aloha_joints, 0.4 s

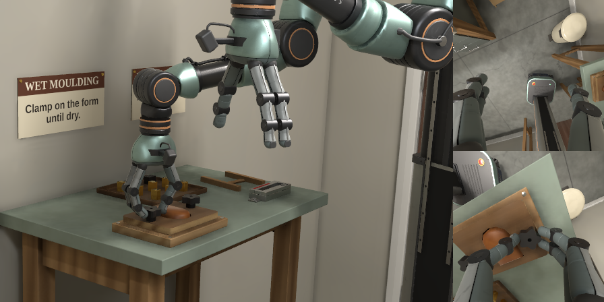R joints 18 -3 62 -4 -80 0, 504 -212 59, 0 -1 -100, 100 2 0, 28, tips 0 -22 145, 12 23 147, -12 23 147. L joints 33 -3 83 -3 -116 90, 569 215 295, 0 0 -100, 0 -100 0, 126, tips 0 75 145, 12 -74 147, -12 -74 147. Torso joints 945. Base. Camera 1120 1073 469, -51 -84 -20, -86 51 5
[0.572, -0.058, 1.446, -0.054, -2.017, 1.579, 1.00, 0.000, 0.075, 0.145, 0.012, -0.074, 0.147, -0.012, -0.074, 0.147, 0.307, -0.056, 1.090, -0.062, -1.393, 0.005, 0.22, 0.000, -0.022, 0.145, 0.012, 0.023, 0.147, -0.012, 0.023, 0.147, 0.945, 0.000, 0.000, 0.000]

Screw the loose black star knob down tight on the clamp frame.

[0.572, -0.058, 1.446, -0.055, -2.017, 1.579, 1.00, 0.000, 0.075, 0.145, 0.012, -0.074, 0.147, -0.012, -0.074, 0.147, 0.306, -0.054, 1.089, -0.059, -1.391, 0.004, 0.15, 0.000, -0.017, 0.145, 0.012, 0.018, 0.147, -0.012, 0.017, 0.147, 0.945, 0.000, 0.000, 0.000]
